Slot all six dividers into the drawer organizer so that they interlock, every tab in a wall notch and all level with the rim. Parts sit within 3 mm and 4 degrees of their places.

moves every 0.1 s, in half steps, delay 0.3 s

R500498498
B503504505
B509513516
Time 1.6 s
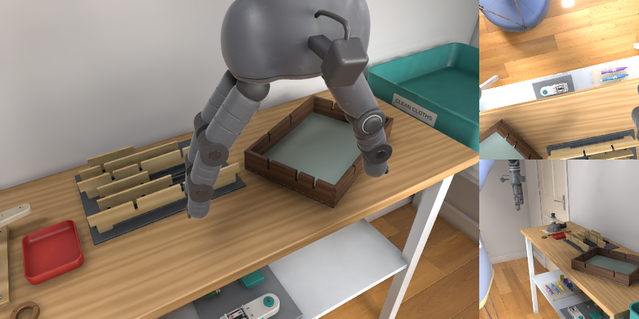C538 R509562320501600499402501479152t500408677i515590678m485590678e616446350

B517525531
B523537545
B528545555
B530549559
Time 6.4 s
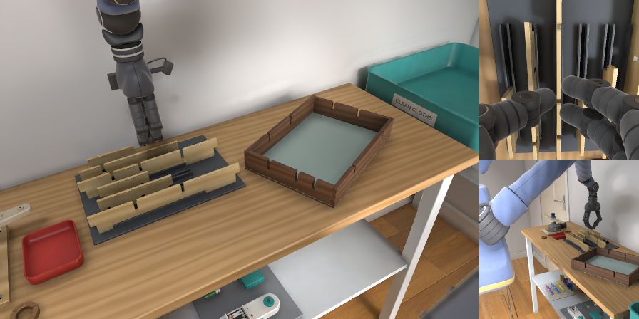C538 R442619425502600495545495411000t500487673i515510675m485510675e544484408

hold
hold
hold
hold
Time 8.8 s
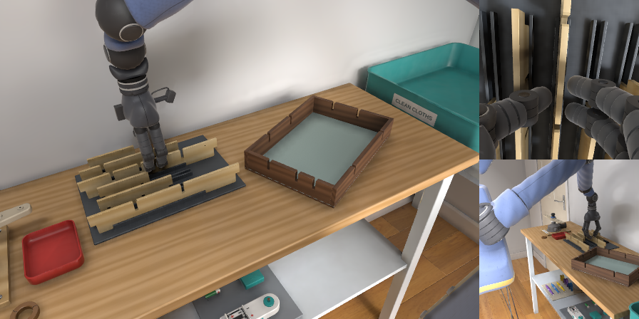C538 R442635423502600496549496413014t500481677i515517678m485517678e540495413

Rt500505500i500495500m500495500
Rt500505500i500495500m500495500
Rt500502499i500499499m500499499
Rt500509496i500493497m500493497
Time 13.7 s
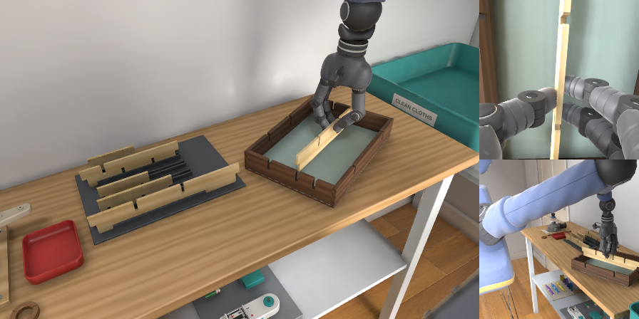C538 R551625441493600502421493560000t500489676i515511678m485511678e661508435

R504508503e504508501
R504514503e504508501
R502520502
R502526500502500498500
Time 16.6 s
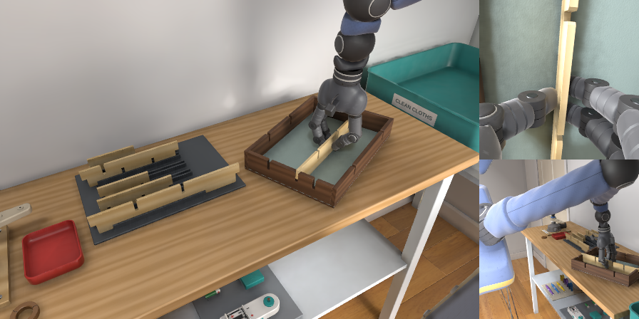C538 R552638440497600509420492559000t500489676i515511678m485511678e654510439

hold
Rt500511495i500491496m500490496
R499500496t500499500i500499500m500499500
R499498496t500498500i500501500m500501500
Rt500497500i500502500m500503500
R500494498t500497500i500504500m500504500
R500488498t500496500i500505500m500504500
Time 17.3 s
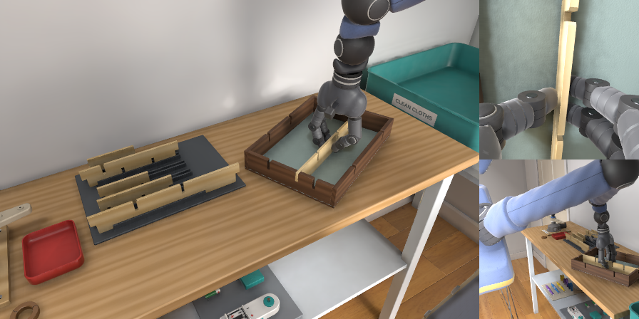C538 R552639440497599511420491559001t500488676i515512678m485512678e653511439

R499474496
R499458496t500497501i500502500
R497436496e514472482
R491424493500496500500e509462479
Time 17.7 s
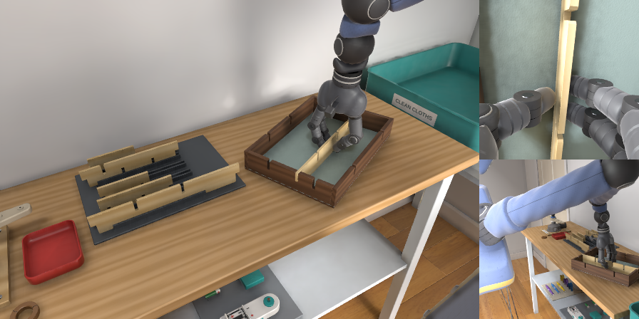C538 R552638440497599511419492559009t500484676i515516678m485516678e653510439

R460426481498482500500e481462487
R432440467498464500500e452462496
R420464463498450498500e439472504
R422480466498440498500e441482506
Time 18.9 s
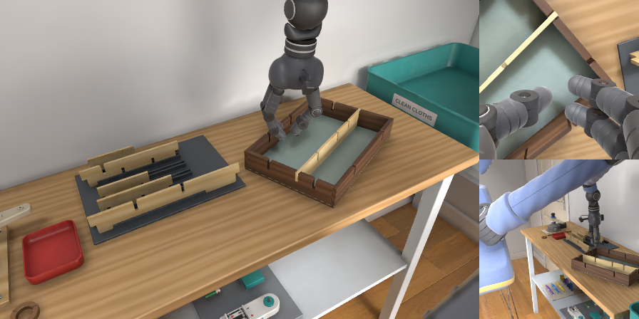C538 R520617426493600503402494482014t500481677i515518679m485517678e627494436

R426498464500438498500e422492494
R426498464500438498500e419492489
R426496464500440500500e421490486
R428496466500440500500e420490481
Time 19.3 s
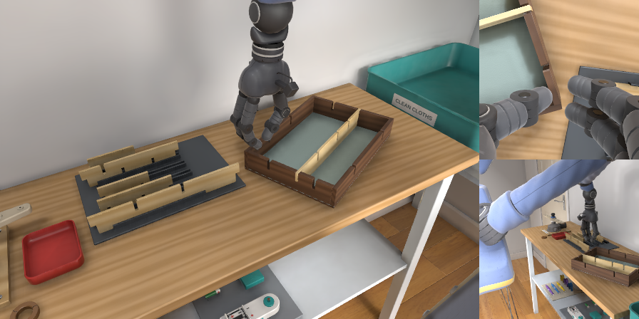C538 R504617419493600498421494440014t500481677i515518679m485517678e611491436

R426498466500438498500e416490479
R426500466502438498500e413490474
R426500464502438500500e415490471
R426502464500438500500e416492467
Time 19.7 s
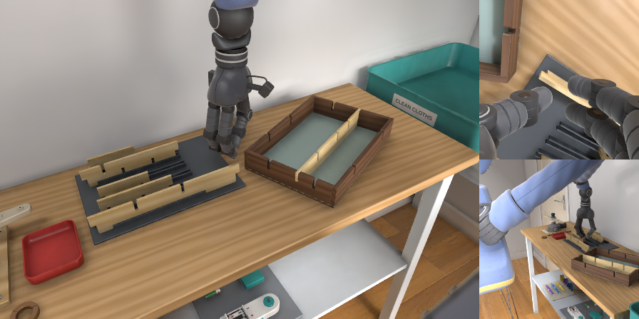C538 R488617412496600495456494411014t500481677i515518679m485517678e592488432

R426504464502438498500
R428508466502440498500
R435512469502446500500
R447516473502454500500
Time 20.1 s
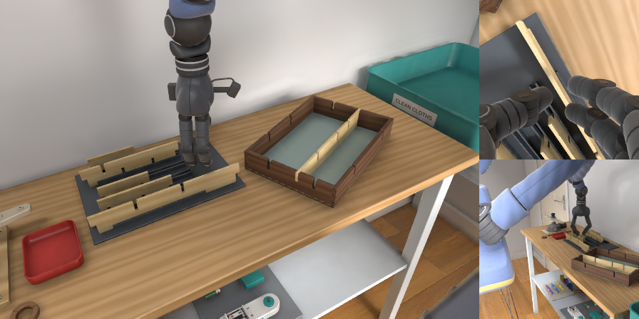C538 R472618405499600494501494400014t500481677i515518679m485517678e573485424

R466518481502468500500
R479518487500480502500e471506488
R491510495500490502500e488504496
hold
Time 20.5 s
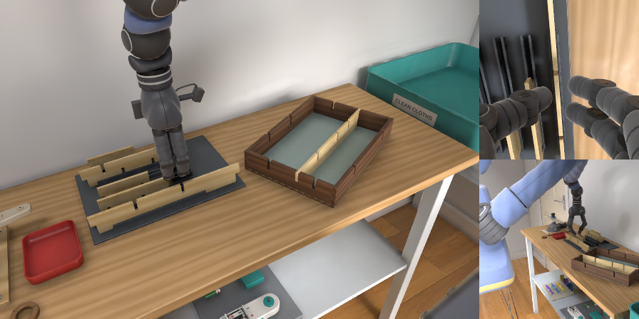C538 R459621399503600496540495408014t500481677i515518679m485517678e556484416

hold
hold
R498512498
R498526498
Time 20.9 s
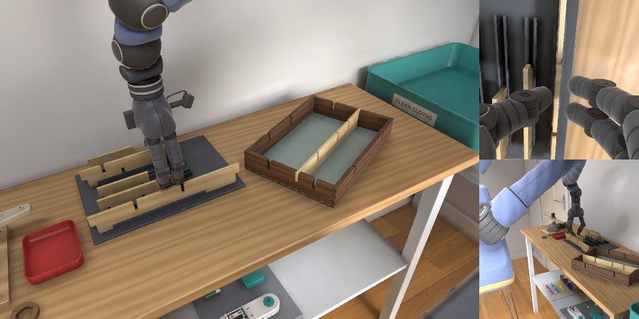C538 R456624397503600496549495413014t500481677i515518679m485517678e553485414

R498524498
R498512498
R500516498
R500528498
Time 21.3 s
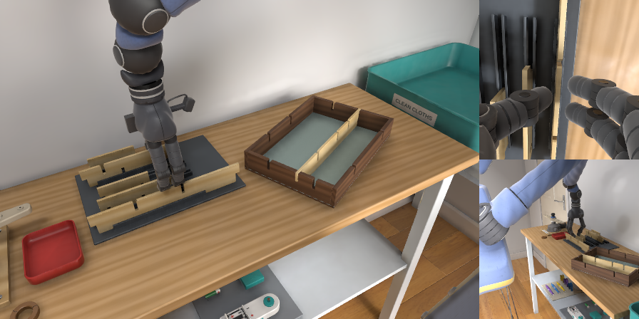C538 R456626397502600496549495413014t500481677i515518679m485517678e552487415

R498528498
R498520498
R498508498
R498500500
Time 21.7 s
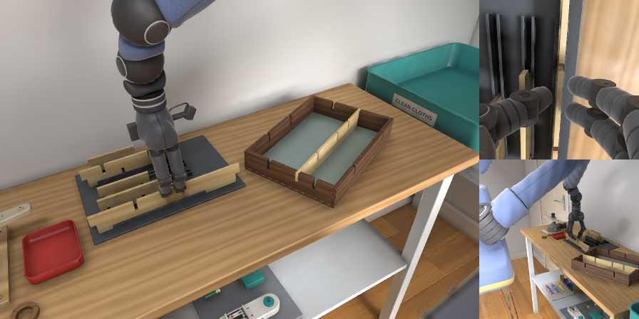C538 R456631397502600496549495413014t500481677i515518679m485517678e550490416

hold
hold
hold
Rt500506500i500494500m500494500
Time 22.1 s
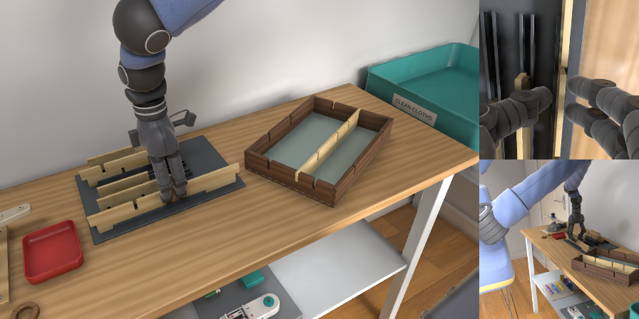C538 R456634398502600496549495413014t500481677i515518679m485517678e549491417

hold
Rt500506500i500494500m500494500
Rt500506499i500494499m500494499
R500486498t500504498i500496498m500496498
R500462498t500512494i500490495m500489495
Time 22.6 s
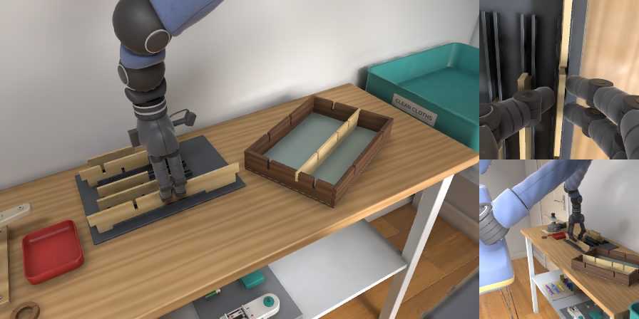C538 R456634398502600496549495413006t500486677i515514679m485514679e549491417

R502434498t500520489i500484492m500484492e518462484
R510414503t500523488i500482492m500482492e529450480
R532418518502498500500m500482492e548452490
R564438539502492500500t500521489e570460505
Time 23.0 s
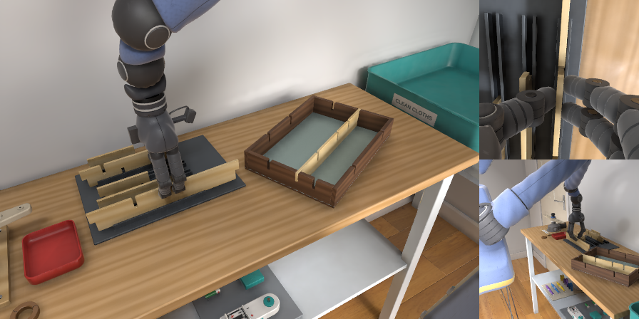C538 R456631398502600496549495413002t500488677i515512678m485512678e551490417

R589462556500488498500e585468515
R601480564500486498500e588478520
R601490564500484498500e586484519
R601494564501484496500e583486517
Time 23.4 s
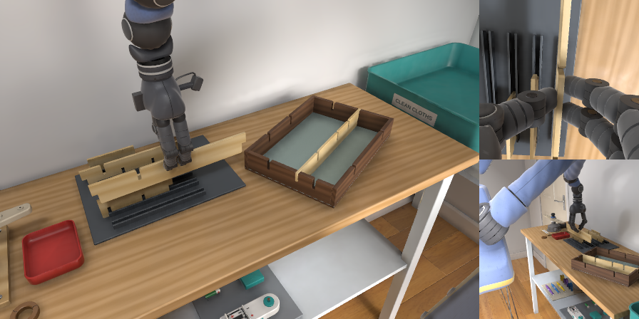C538 R463615403502600497551497414000t500489676i515511678m485511678e562479414

R601498564501484496500e581488515
R603498564503484496500e581490513
R603498564502484498500e582492509
R602498566502484498500e582492507
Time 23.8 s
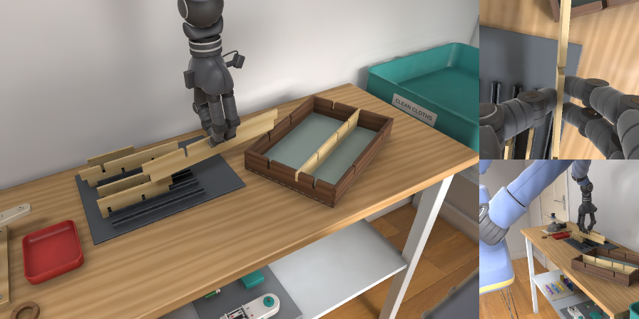C538 R485613417503600497560496420000t500489676i515511678m485511678e582474418

R601498564502484498500e588512520
R595498561503486496500e597546543
R589502556503486496500e600568553
R582506551503488496500e592572550
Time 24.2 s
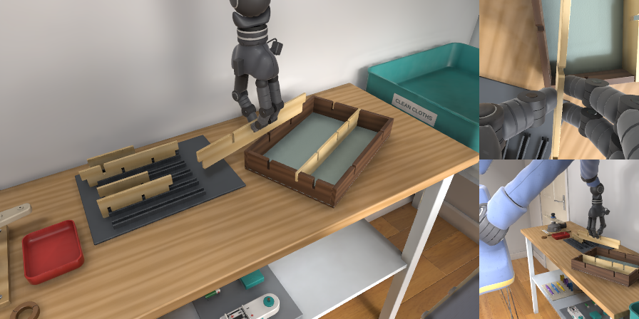C538 R507613432504600498570496428000t500489676i515511678m485511678e601471421

R567508541502490498500e575568542
R550510531502492498500e553550527
R536512521502494498500e530530514
R522512513500496498500
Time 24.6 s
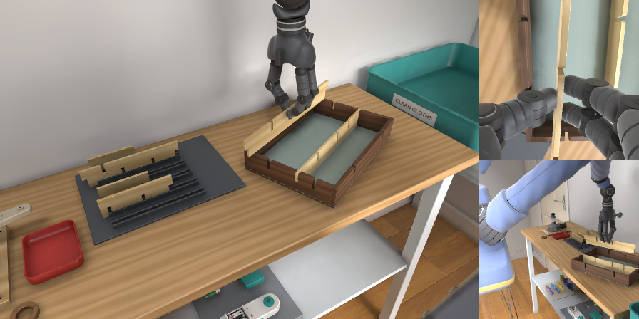C538 R527614445504600500577496436000t500489676i515511678m485511678e623483430

R513510506500496498500
hold
R500498498502500498500
hold
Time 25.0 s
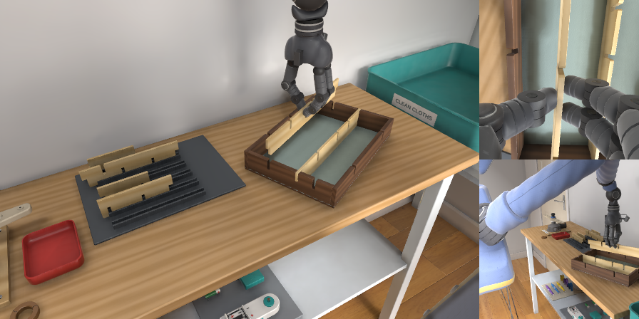C538 R535617450505600500580496440000t500489676i515511678m485511678e632490434

hold
hold
R498504502498500498500
R496510503
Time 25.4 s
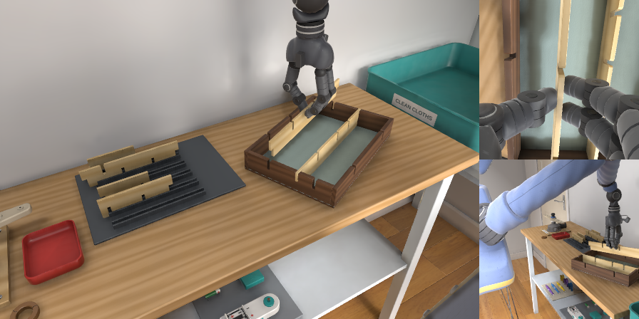C538 R536618451506600501580496440000t500489676i515511678m485511678e632490434

R496518503498502498500
R498524500
R498524498500500500500
R501520496
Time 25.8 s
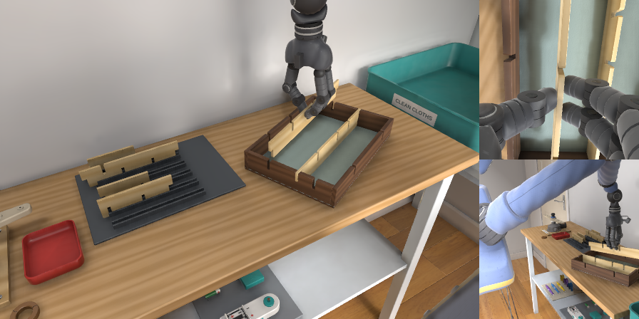C538 R536619451507600500580495440000t500489676i515511678m485511678e630491434

R501516496
R498512498
R497510496
R497510494
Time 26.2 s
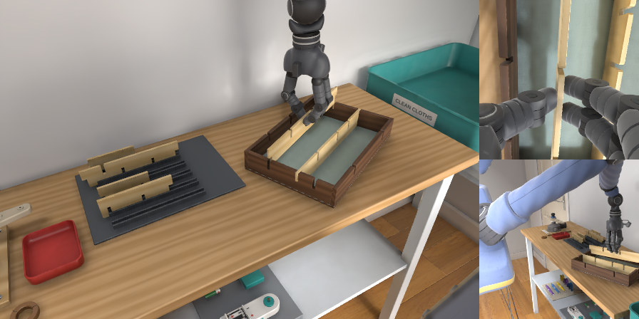C538 R536624452507600499580494440000t500489676i515511678m485511678e629494436

R497510494
R498512498e504526513
R500514498498500502500e512538518
R500516500e516544520
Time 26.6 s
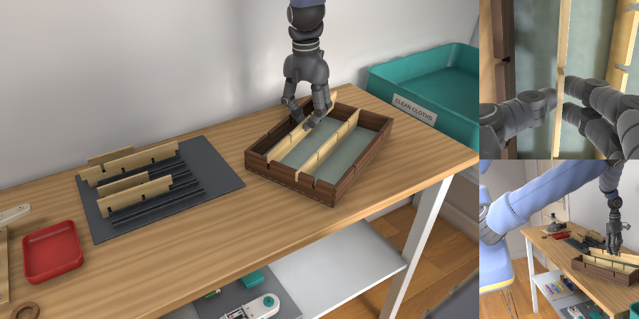C538 R535628451507600499580494440000t500489676i515511678m485511678e628496437

R500514500498500502500e512532514
R502514500497500504500e511520508
R500510498e509518507
R500510498e503516506
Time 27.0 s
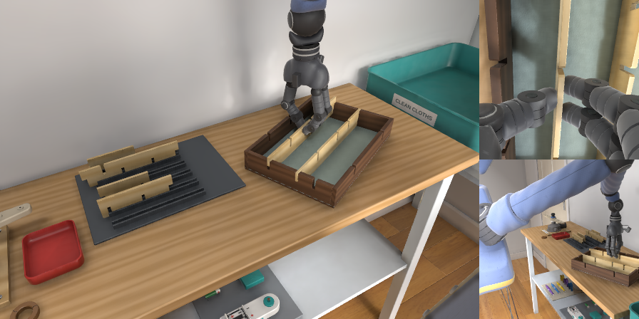C538 R536631452506600498580494440000t500489676i515511678m485511678e630502440

R500506498
hold
hold
Rt500511495i500491496m500491496
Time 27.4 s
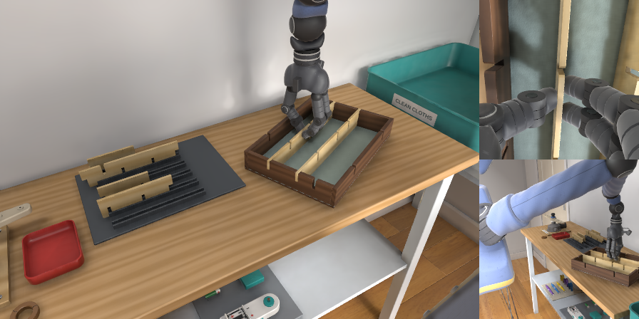C538 R536634452504600497580494440000t500489676i515511678m485511678e631505441

R500500498t500499500i500499500m500499500
R500498498t500498500i500501500m500501500
R498496498500500500500t500498500i500503500m500503500
Rt500497500i500504500m500504500
R499490496t500497500i500504500
R499474496m500503500
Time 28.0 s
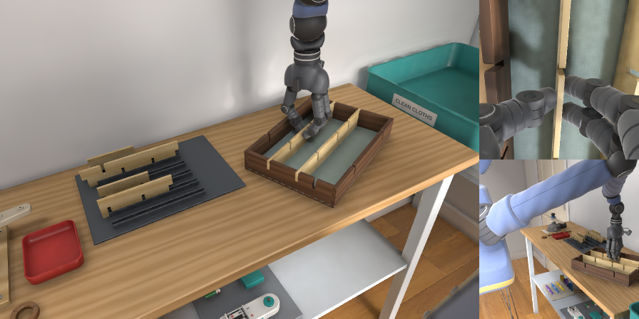C538 R536634452504600497580494440003t500487676i515512678m485512678e632505441

R497456496t500498500
R481442493500502500500t500498500
R459434489e473468488
R424444480500506500500e436470494
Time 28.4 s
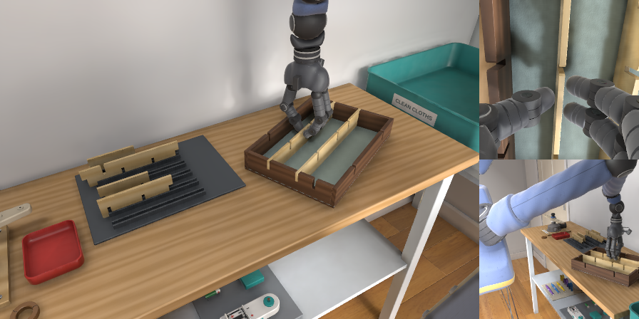C538 R535632452504600497580494440010t500484676i515517678m485516678e632504441

R394462476500512500500e407484500
R376480474500514500500e391496502
R373492471500514500500e385506501
R371496469500514502500e383510499
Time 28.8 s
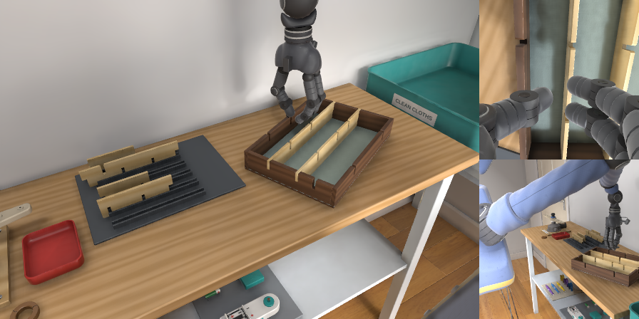C538 R527620450504600496579495438013t500482676i515517678m485517678e626497438

R371496469500516502500t500499501
R371496469502516502500
R371498471502514502500
R371498471502514502500e382520478
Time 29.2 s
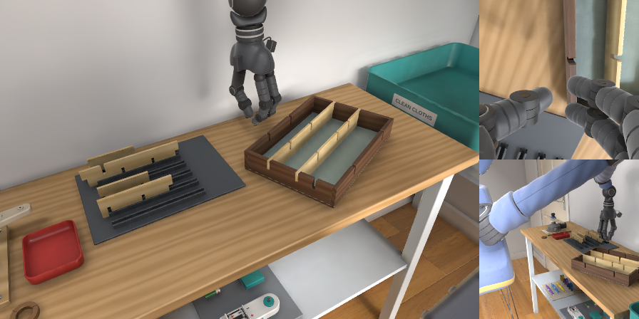C538 R500618444504600496572494430013t500482676i515517678m485517678e600496438

R371498471502516502500e381518470
R373498469502514502500
R379502470502514502500
R387504473502514502500
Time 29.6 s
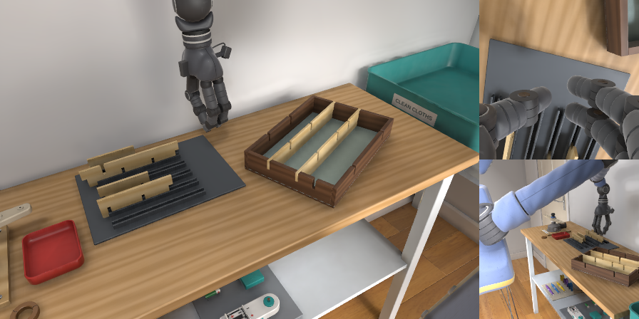C538 R472617438504600496563494423014t500481677i515517678m485517678e575499434

R402508479502512502500
R420512481502508502500
R438516484500508502500
R459520489
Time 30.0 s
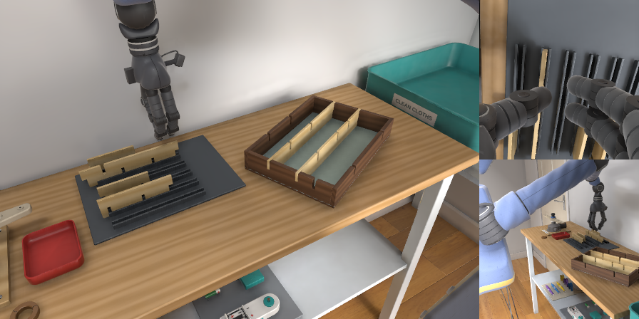C538 R446618432503600496554495416014t500481677i515517678m485517678e550504425

R478518495502502500500
R492512497
hold
hold
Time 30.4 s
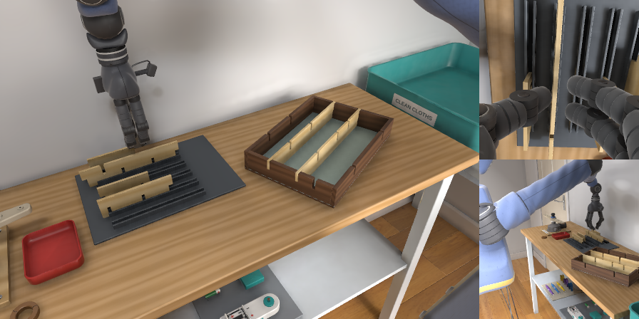C538 R431622429502600495550495413014t500481677i515517678m485517678e537510420

hold
R500512498500502502500e498508502
R500528500e497518506
R502536500
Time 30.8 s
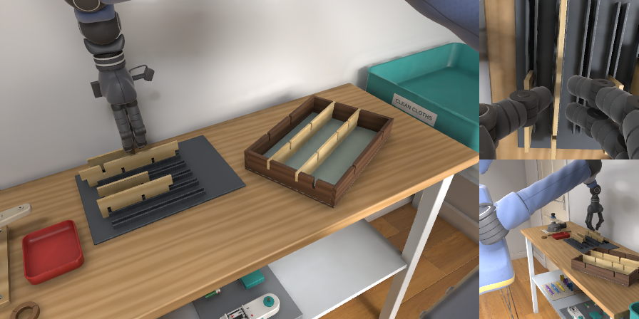C538 R430624429502600496549495413014t500481677i515517678m485517678e536511419

R500536498
R501530496
R501520496
hold
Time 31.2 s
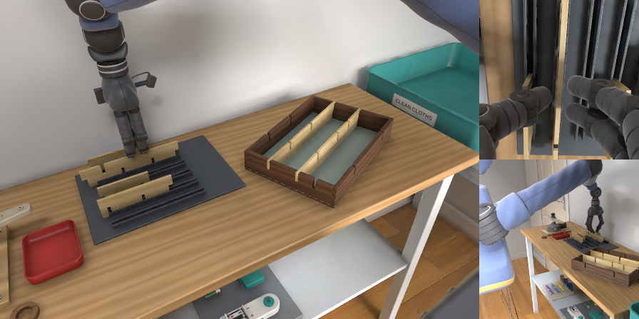C538 R431629429502600496549495413014t500481677i515517678m485517678e536514420

R500500498
hold
hold
Rt500505500i500496500m500496500
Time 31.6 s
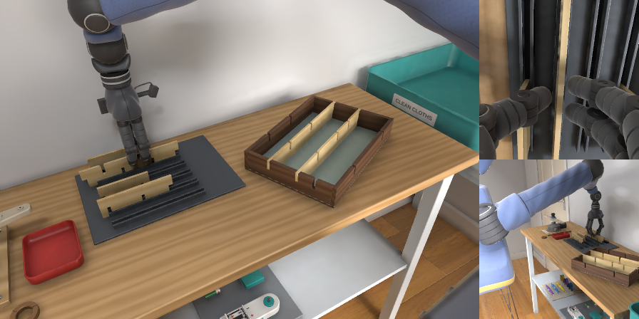C538 R431634429502600496549495413014t500481677i515517678m485517678e536517422

Rt500506500i500494500m500494500
Rt500506500
Rt500506500i500494500m500494500
R499494496t500501500i500499500m500494500
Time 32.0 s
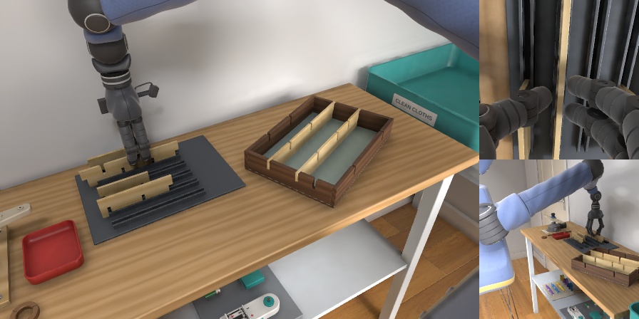C538 R431634429501600496549495413013t500482677i515517678m485517678e536517422

R499474496t500508496i500494497m500494497
R500448498t500517491i500487494m500488494
R510422497502498500500t500524487i500482492m500483491
R525410497502492500500i500483492
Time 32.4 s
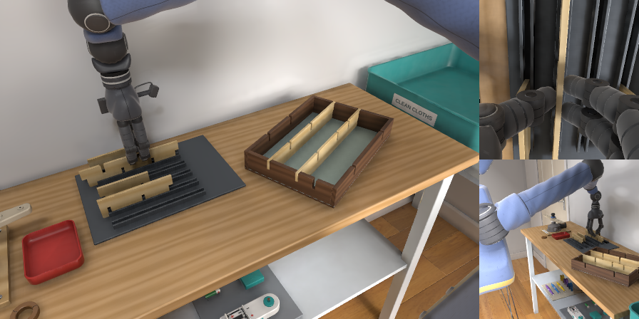C538 R431634429501600496549495413003t500486678i515512679m485512679e536516422

R559426500500476500500i500482492m500482492
R591450498498458498500
R605472500500446498500e586448521
R607486500500440498500e586452519
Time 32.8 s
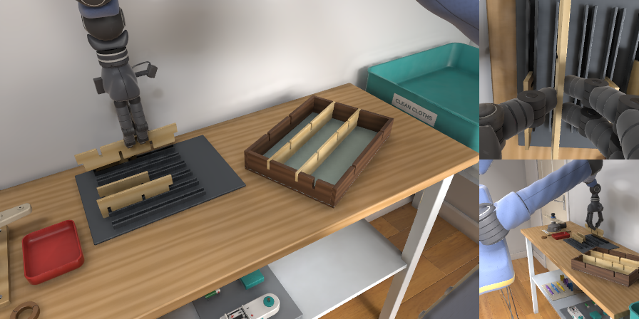C538 R433619429501600497551497414000t500488676i515511678m485511678e540507420

R605496500498438498500e584460517
R605498498498438498500
R605498498500438498500
R605496498500438498500
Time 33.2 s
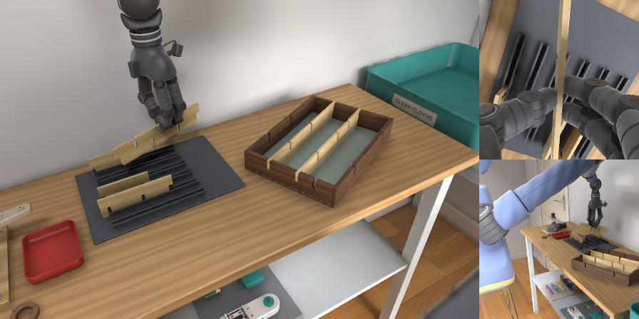C538 R454612430502600498579497438000t500488676i515511678m485511678e559495425

R605498500500440498500
R605498500500438498500e585470501
R603498499500438498500e585470497
R601496497500438498500e585476497
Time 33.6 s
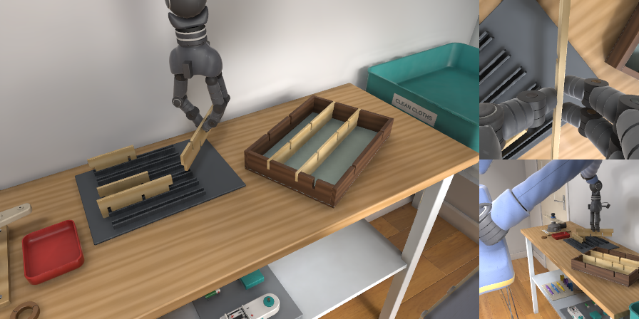C538 R477612430503600499598497480000t500488676i515511678m485511678e579487428

R603498497498440498500e587480497
R607502500498438498500e596498507
R599504499500442498500e598522519
R593508500500446498500e591522514
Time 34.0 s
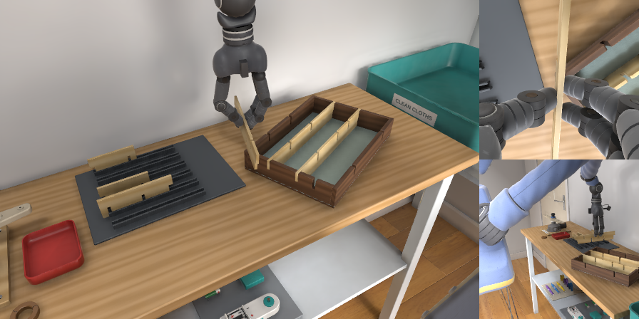C538 R500612431503600501596496526000t500488676i515511678m485511678e598480427

R579510500500452498500e575520510
R561512498500462498500e564538520
R539516495500474498500e544542522
R524518499500484498500
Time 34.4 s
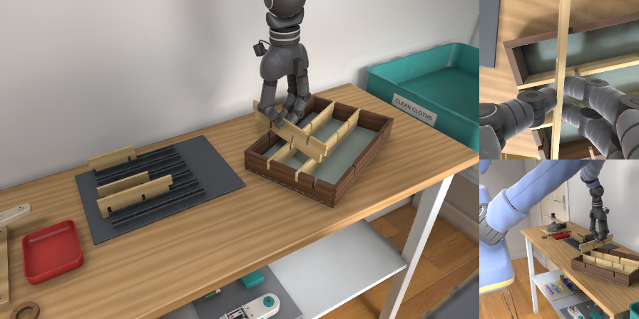C538 R522614431503600502576497565000t500488676i515511678m485511678e620482429

R508510497500492498500
hold
hold
hold
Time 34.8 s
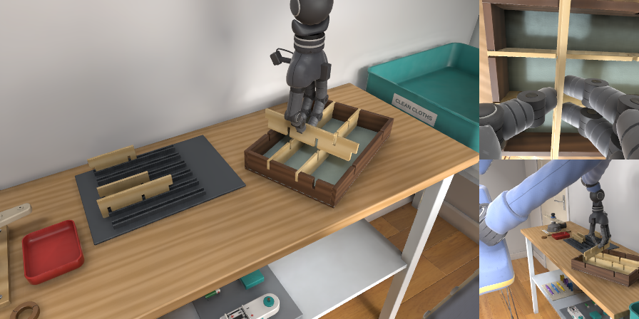C538 R532618431502600503560496580000t500488676i515511678m485511678e630488432

R500498498
R500502498501500496500
R498506498503500494500
R497508496503500494500
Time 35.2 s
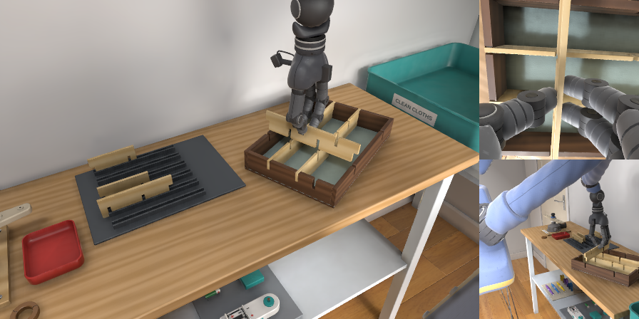C538 R532618431503600503559496580000t500488676i515511678m485511678e630488432

R497508496
R498508498
R500508498
R500510498
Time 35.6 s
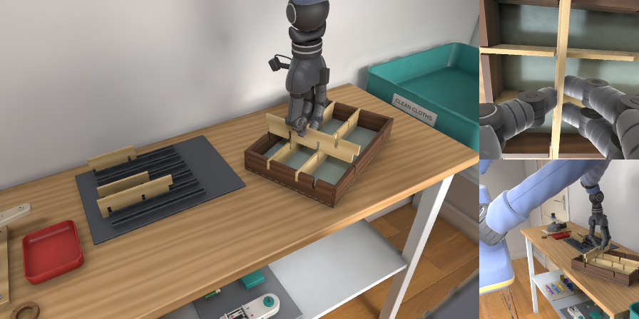C538 R532620431506600504559493580000t500488676i515511678m485511678e626487432

R501510496
R501510496
R498510498
R498510498
